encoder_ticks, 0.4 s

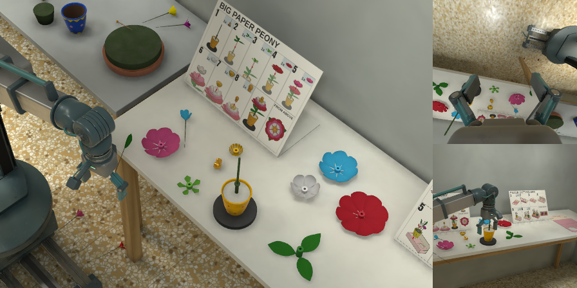R joints -6 106 89 128 -1 -104 -100, 704 58 245, 3 -2 -100, -97 -26 -2, 96. Torso joints 577. Base. Camera 1592 -479 1710, -43 45 -79, 70 72 3
1985,3253,89,128,2035,861,912,96,577,0,0,2048

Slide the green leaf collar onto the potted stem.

1968,3246,100,138,2026,869,910,96,577,0,0,2048
